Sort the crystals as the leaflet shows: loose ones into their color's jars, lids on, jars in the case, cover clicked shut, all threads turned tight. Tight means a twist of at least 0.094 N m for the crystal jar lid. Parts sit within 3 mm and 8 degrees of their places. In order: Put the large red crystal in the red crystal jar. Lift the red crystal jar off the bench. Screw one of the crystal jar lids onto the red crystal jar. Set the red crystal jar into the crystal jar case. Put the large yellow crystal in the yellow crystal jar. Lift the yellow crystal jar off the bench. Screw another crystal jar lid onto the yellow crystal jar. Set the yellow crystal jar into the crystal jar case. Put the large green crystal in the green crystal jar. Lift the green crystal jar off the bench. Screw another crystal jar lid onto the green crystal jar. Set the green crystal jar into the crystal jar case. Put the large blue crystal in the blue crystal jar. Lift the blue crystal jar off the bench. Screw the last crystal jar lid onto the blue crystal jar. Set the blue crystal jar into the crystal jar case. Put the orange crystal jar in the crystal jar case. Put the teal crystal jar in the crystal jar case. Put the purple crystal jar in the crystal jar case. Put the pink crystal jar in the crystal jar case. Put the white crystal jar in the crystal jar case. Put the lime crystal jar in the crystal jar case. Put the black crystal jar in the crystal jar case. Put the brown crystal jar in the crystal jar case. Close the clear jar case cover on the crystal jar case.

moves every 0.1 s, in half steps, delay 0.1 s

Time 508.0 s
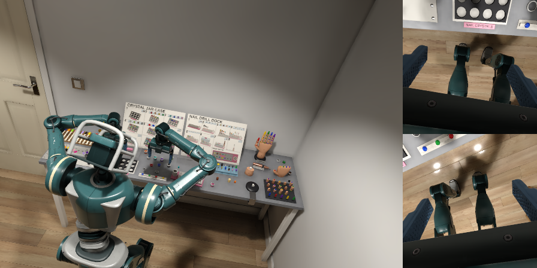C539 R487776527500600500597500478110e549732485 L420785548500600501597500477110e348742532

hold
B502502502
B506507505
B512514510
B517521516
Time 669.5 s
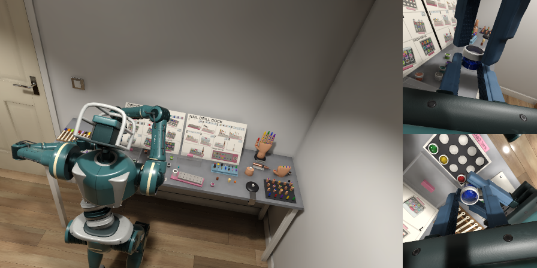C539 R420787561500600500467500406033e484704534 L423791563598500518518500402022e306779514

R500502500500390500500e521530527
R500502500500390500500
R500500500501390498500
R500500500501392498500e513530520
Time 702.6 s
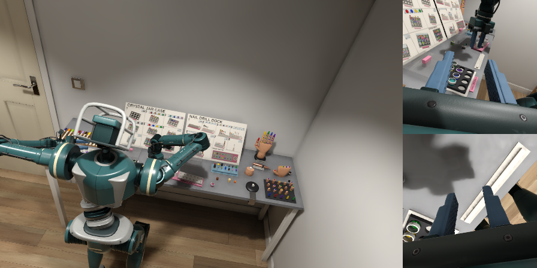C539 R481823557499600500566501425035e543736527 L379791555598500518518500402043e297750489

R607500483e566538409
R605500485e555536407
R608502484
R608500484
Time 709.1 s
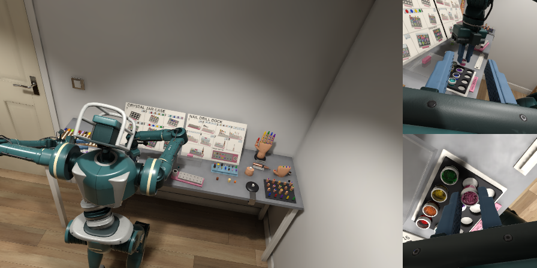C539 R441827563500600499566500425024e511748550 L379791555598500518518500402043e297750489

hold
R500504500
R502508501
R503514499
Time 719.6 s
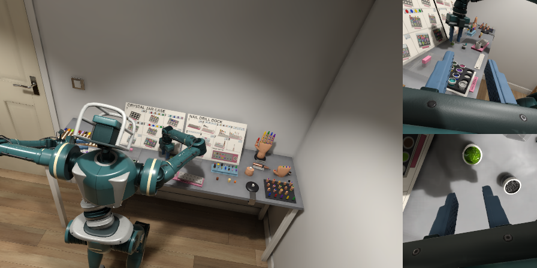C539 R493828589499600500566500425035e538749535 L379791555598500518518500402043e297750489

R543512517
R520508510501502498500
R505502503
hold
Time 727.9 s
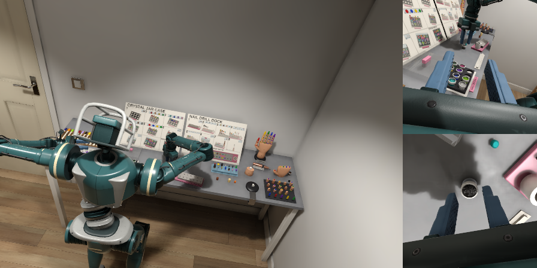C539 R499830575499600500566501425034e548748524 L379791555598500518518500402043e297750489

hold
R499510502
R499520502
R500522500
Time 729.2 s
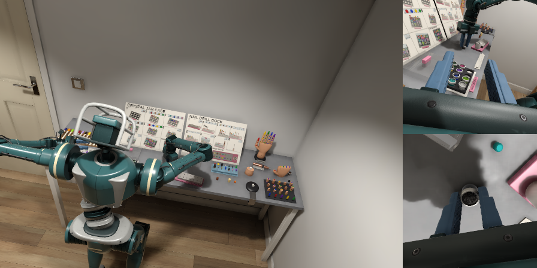C539 R499835575499600500566501425024e548750525 L379791555598500518518500402043e297750489

hold
hold
R500484500
R498468499
R486456496500498500500
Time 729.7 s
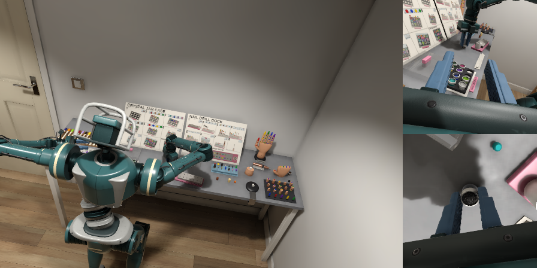C539 R499832575499600500566501425023e548749525 L379791555598500518518500402043e297750489

R469454490
R440468479498496499500
R418486473
R406498470500496500500e457490544
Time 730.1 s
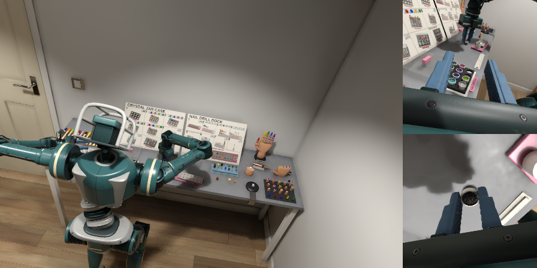C539 R490825571500600500567500426023e546746526 L379791555598500518518500402043e297750489

R404502469e451488545
R405502467499496502500
R405500467
R405500467500498500500
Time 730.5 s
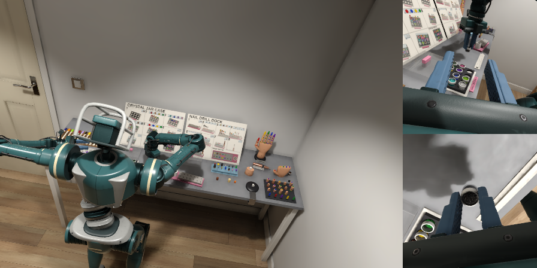C539 R466825564500600499569500428023e532744538 L379791555598500518518500402043e297750489

R402500468502496501500
R407502468
R413504470499498502500e425500534
R435510479
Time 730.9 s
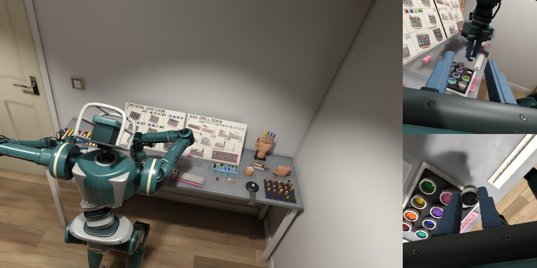C539 R446825556500600499571500429023e516744547 L379791555598500518518500402043e297750489

R462512489500498500500
R483508494
hold
hold
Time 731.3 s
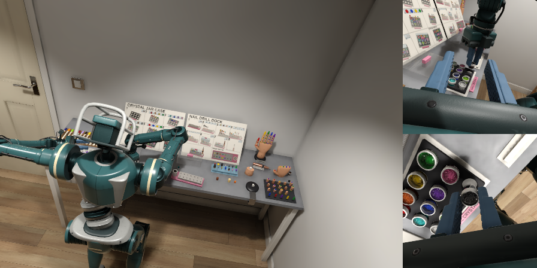C539 R441827555500600499571500430023e511745549 L379791555598500518518500402043e297750489

hold
R502504501
R502510501
R500514500
R500516500
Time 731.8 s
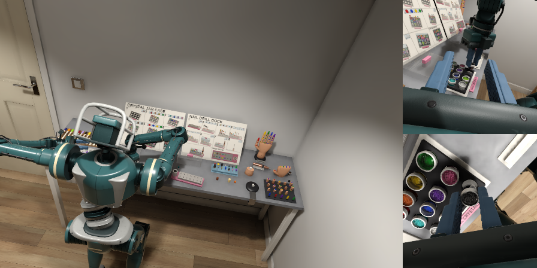C539 R441828555500600499571500430023e511746549 L379791555598500518518500402043e297750489

R499518502
R499520502
R500518500
R501514498
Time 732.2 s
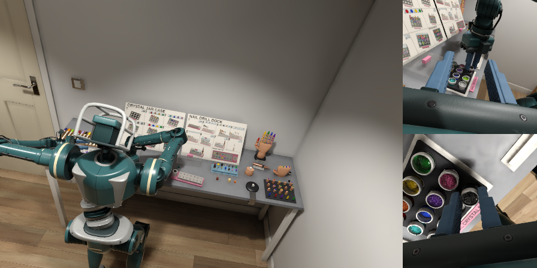C539 R441832555500600499571500430023e510748550 L379791555598500518518500402043e297750489

hold
R500502500
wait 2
R500502500500500500512
hold
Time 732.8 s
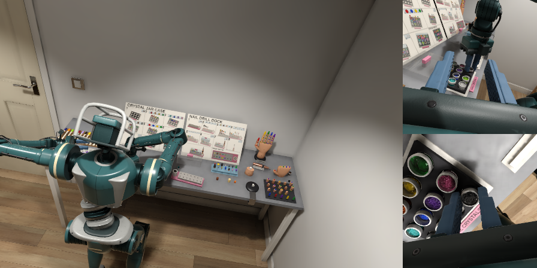C539 R441833555500600499571500430023e510749550 L379791555598500518518500402043e297750489

hold
hold
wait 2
R502482501
R508466502
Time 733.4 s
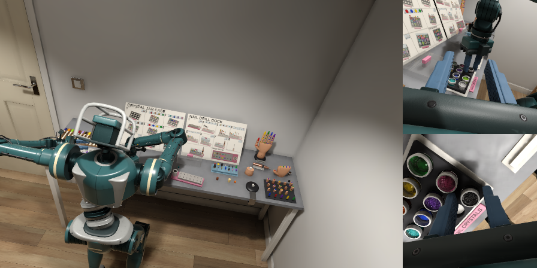C539 R441834555500600499571500430035e510749550 L379791555598500518518500402043e297750489

R533460511500506500500
R561464519500512500500
R584472524500514500500
R596480527501516498500e578480457
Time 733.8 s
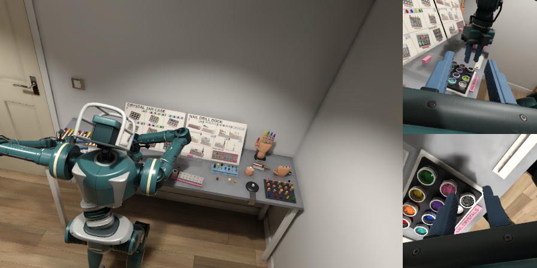C539 R448826557500600500568500427035e518745547 L379791555598500518518500402043e297750489

R602482530501516498500
R600482531501516498500
R602484530499514497500
R602482530501514498500
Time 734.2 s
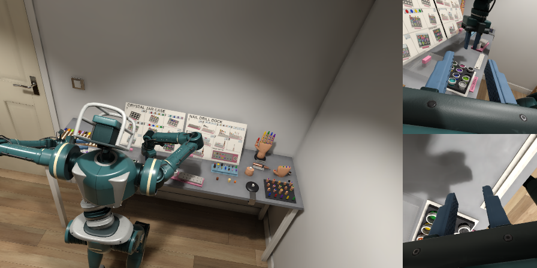C539 R469822563500600501559500419035e535742536 L379791555598500518518500402043e297750489

R600482529500516500500
R599482530500516500500e541496452
R600482531499516497500
R600484529499516497500
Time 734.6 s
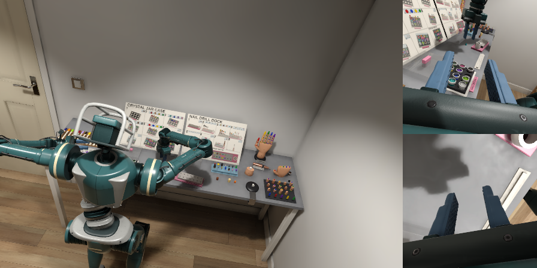C539 R494817571501600501548500412035e549742522 L379791555598500518518500402043e297750489

R602484530501516498500
R599482530501514498500
R599482530501514498500
R600482529501516498500
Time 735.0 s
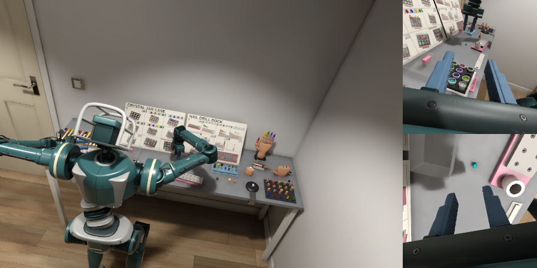C539 R514814577501600501539500408035e554743515 L379791555598500518518500402043e297750489

R602482530501516498500e508494484
R599482530499516497500
R596482531500514496500
R593484529501514498500
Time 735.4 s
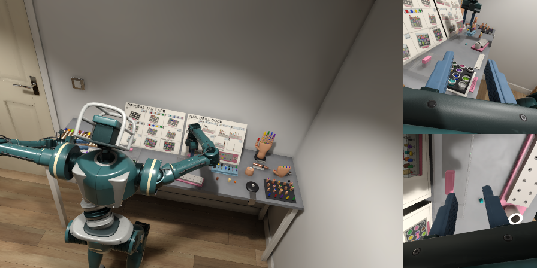C539 R536810584502600500527500404035e555743512 L379791555598500518518500402043e297750489

R573488522501512498500
R548492513501510498500
R522496506
hold
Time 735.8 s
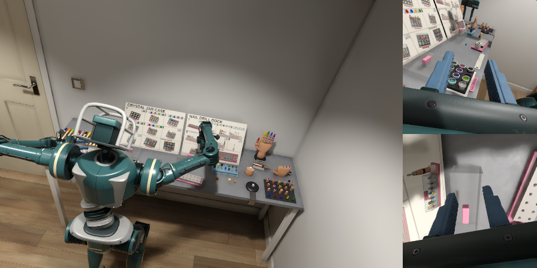C539 R552807589503600501519500402035e555744514 L379791555598500518518500402043e297750489

hold
R500500500
hold
hold
B500498500
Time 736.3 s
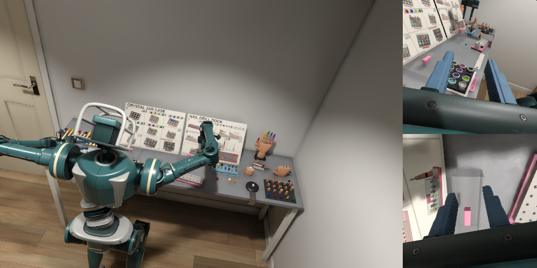C539 R552807589503600501518500402035e555744514 L379791555598500518518500402043e297750489

B501495500
B501492500
B501490500
B502488500
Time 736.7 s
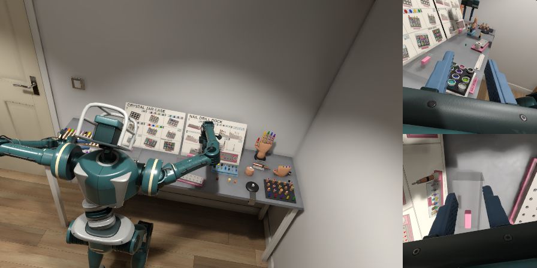C539 R555807589503600501518500402035e557744514 L381791555598500518518500402043e299750489

B502485500
B502482500
B502480500
B503478501
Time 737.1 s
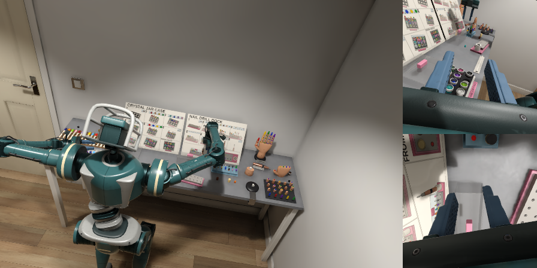C539 R562807589503600501518500402035e563744514 L388791555598500518518500402043e305750490

B503476501
B503474500
B504473500
B504470500
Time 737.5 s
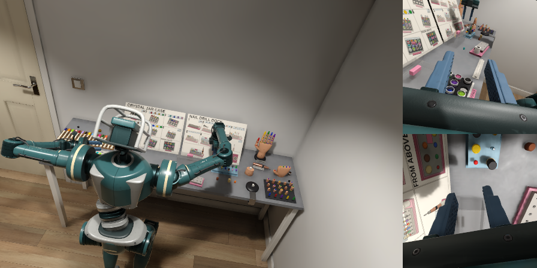C539 R573807590503600501518500402035e574744515 L399791556598500518518500402043e315750490

B504469500
B504467500
B504466501
B505465501
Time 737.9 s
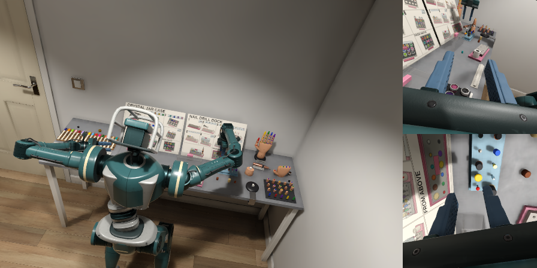C539 R587807591504600501518500402035e587744515 L413791557598500518518500402043e329750491

B505464500
B505462500
B505461501
B505462501
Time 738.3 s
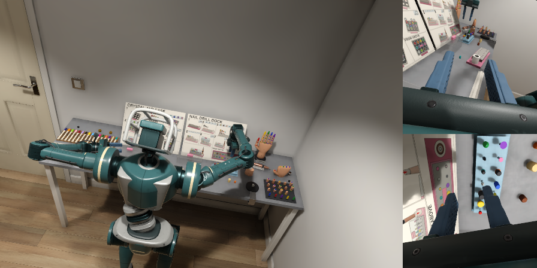C539 R605807592503600501518500402035e608744517 L431791557598500519519500402043e349750491

B505461500
B505460500
B505460500
B505460501
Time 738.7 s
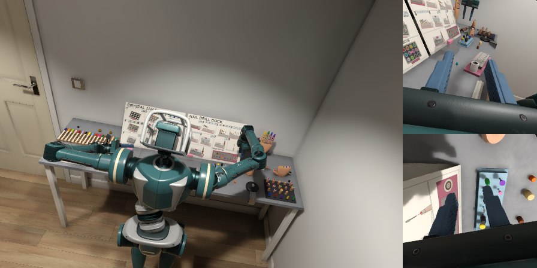C539 R620807593503600501519500402035e621744518 L447791558598500519519500402043e362750492

B505461501
B505461500
B505461500
B504463500
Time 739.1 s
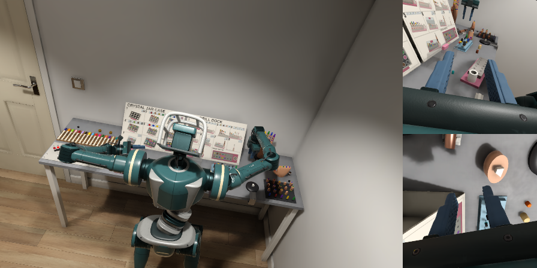C539 R638807594503600501519500402035e638744519 L464791559598500519519500402043e380750493

B504464501
B504465501
B505465500
B505467500
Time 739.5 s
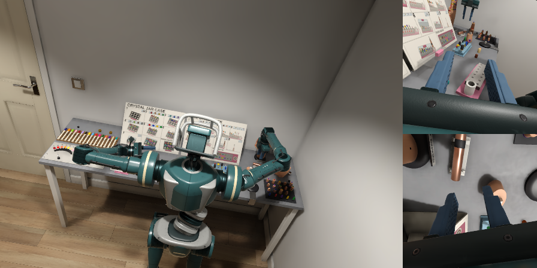C539 R653807595503600501519500402035e654744520 L480791560598500519519500402043e396750493

B504468500
B503470500
B503471500
B504473501
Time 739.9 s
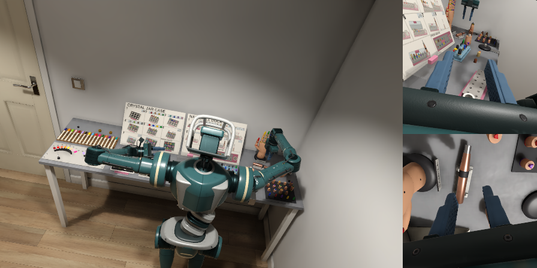C539 R669807596503600501519500402035e672744521 L495791561598500519519500402043e414750494

B504475501
B503477500
B502480500
B502482500
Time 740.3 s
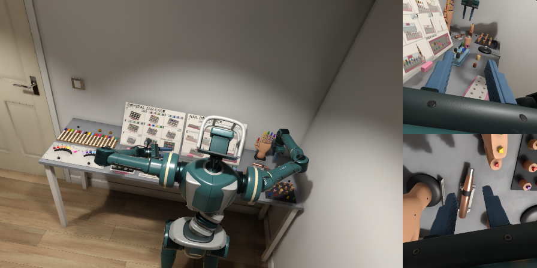C539 R678807597503600501519500402035e680744521 L505791561598500519519500402043e422750495

B502484500
B502486500
B502489500
B501492500
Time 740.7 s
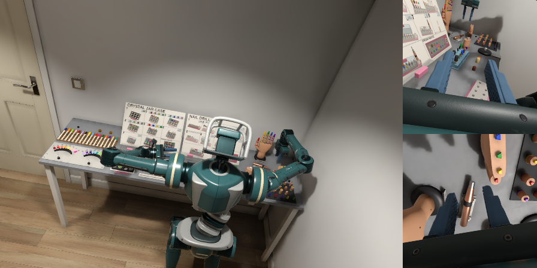C539 R685807597503600501519500402035e688744522 L512791562598500519519500402043e430750495

B500495500
B500497500
hold
hold
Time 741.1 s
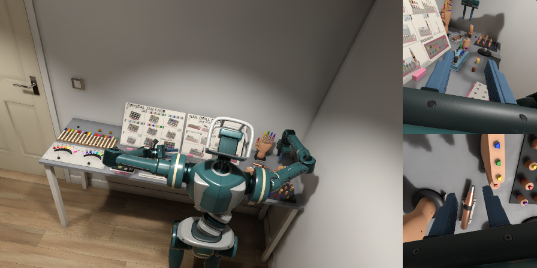C539 R687807597503600501519500402035e690744522 L513791562598500519519500402043e432750495

hold
hold
hold
R514500499500502500500
R531502496
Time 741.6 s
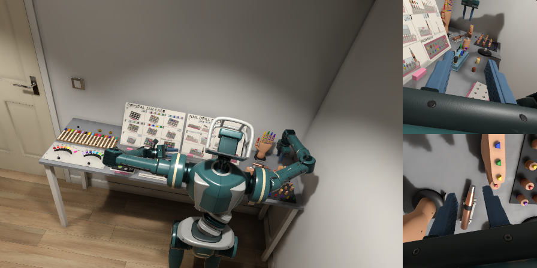C539 R687807597503600501519500402035e690744522 L513791562598500519519500402043e432750495

R554504493500504500500
R571504492
R578504492500504500500
R578504492501504498500
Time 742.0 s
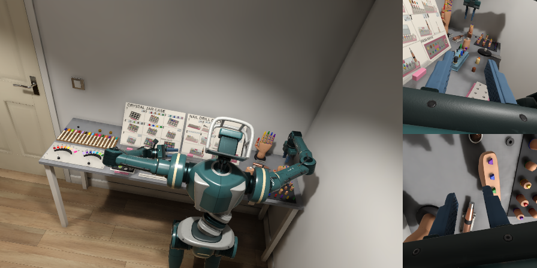C539 R700808596503600501516500401035e690745521 L513791562598500519519500402043e432750495

R571516492501504498500
R562530491501504498500
R537548493
R515560495498504499500
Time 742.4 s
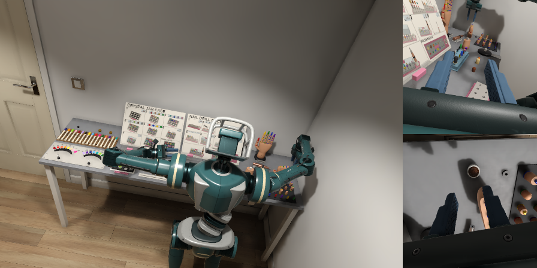C539 R714813594504600501513501401035e690748521 L513791562598500519519500402043e432750495

R503566495498504499500
R501566494501504498500
R501554494501504498500
R500536496501504498500
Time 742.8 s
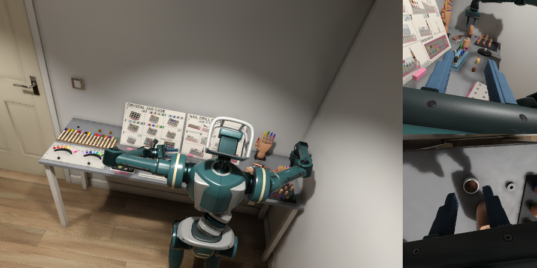C539 R715827592505600500510500401035e690754523 L513791562598500519519500402043e432750495

R500518500
R500506500
hold
hold
R500508500
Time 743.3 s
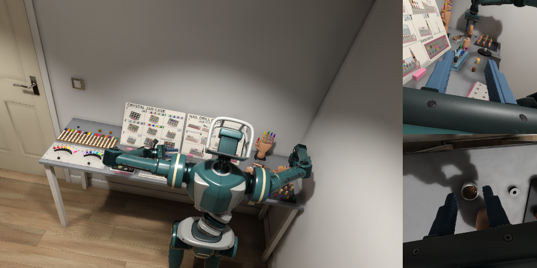C539 R715830592505600501509500400035e690755523 L513791562598500519519500402043e432750495

R500518500
R499522502499500502500
R499518502e494502510
R500510500
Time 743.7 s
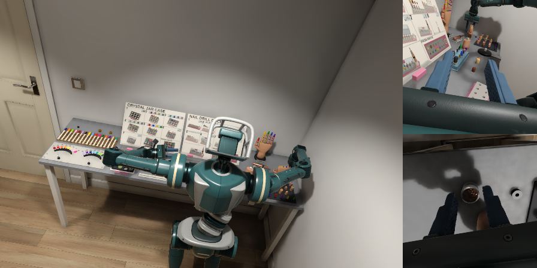C539 R715833592504600500509500400035e690757524 L513791562598500519519500402043e432750495

hold
hold
R500500500500500500465
hold
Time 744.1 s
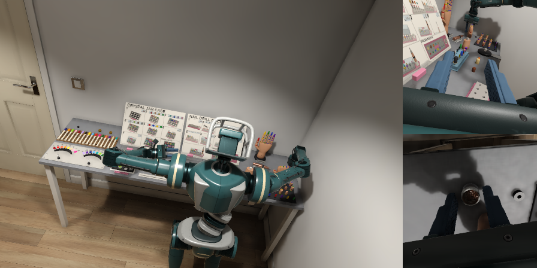C539 R715835592504600500509500400035e689757525 L513791562598500519519500402043e432750495

hold
hold
hold
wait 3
R499484502
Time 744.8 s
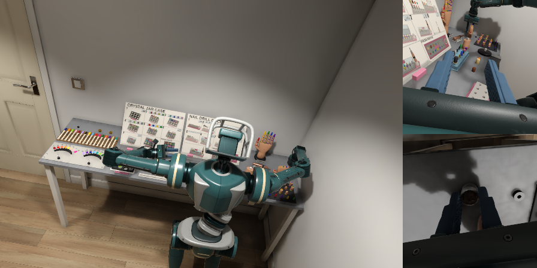C539 R715835592504600500509500400024e689757524 L513791562598500519519500402043e432750495

R498466503
R499446506
R499434506
R498428508
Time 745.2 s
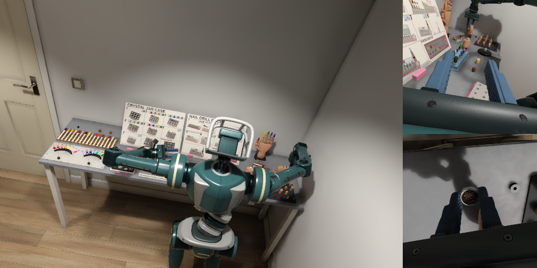C539 R715826593504600501509500400024e690754524 L513791562598500519519500402043e432750495

R496430510
R489432510
R478438510
R446460507
